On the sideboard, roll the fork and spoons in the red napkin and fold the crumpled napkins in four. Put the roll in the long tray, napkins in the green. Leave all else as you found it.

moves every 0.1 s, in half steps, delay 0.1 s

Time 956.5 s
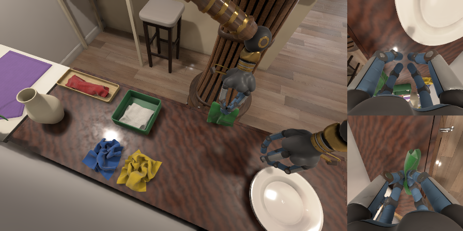C561 R564651343482588456589534531005t500489681i513503682m502513682r489499683e490535402 L599656293469595502536514408024t500522679i522500679m500478679r478500679e710564341

R455470483511500495500i487497493
R447476483509500496500
R441482484507500496500
R437486485505500497500e476486530
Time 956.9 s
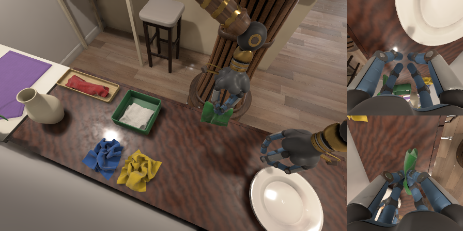C561 R553644338486592465590527534005t500489681i513503682m502513682r489499683e484529409 L599656293469595502536514408024t500522679i522500679m500478679r478500679e710564341

R435488484505500497500
R437488483505500497500
R439488485505500497500
R437490485506500499500
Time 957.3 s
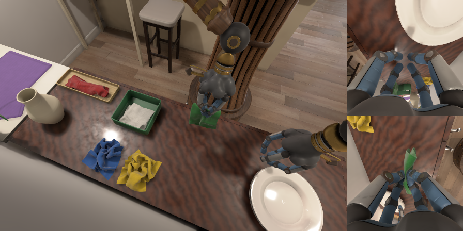C561 R539642334488594469591523536005t500489681i513503682m502513682r489499683e478526417 L599656293469595502536514408024t500522679i522500679m500478679r478500679e710564341

R435490484506500499500e485500518
R437490483506500499500e487500515
R439488485506500499500e489504513
R439488485506502499500
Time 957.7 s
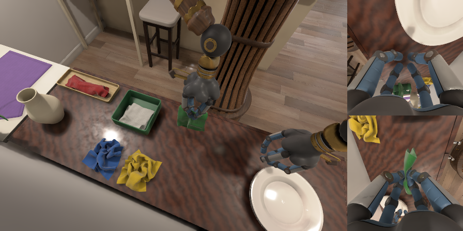C561 R525640330490596474591520537005t500489681i513503682m502513682r489499683e474525422 L599656293469595502536514408024t500522679i522500679m500478679r478500679e710564341

R437490483505502497500
R437490485505500497500
R439490485504500499500e493516504
R439488485504500499500e496512501
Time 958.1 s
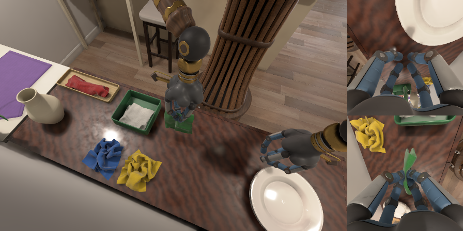C561 R511638327492597479591516537005t500489681i513503682m502513682r489499683e470527426 L599656293469595502536514408024t500522679i522500679m500478679r478500679e710564341

R439488485506500499500e496518499
R437488485506500499500e497520497
R437490485506500499500e499520494
R440494489504500499500e499520494
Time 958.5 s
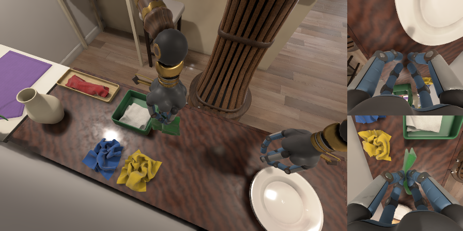C561 R499636323493598483592513538005t500489681i513503682m502513682r489499683e469529427 L599656293469595502536514408024t500522679i522500679m500478679r478500679e710564341

R443496492504500499500e499522494
R448498497e497522497
R453500500502500500500e499520494
R453504502e499520494
